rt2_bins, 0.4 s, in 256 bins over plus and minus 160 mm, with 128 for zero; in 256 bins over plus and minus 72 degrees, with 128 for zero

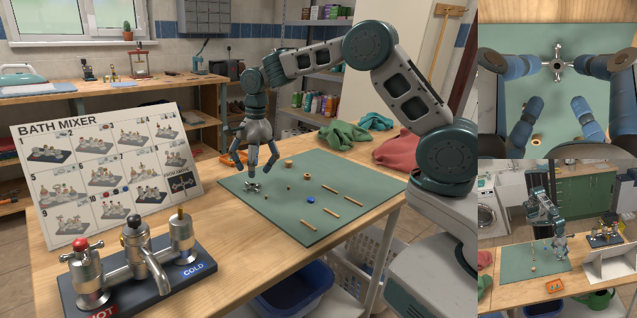R 613 232 90, 0 0 -100, 85 -53 0, 57, tips 0 -38 158, 38 0 157, 0 38 157, -38 0 157. Base. Camera -105 592 478, 84 -36 -41, -39 -92 2

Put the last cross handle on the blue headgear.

0 128 128 120 128 128 128 178 128 132 128 124 128 128 128 124 128 131 128 128 128 128 128
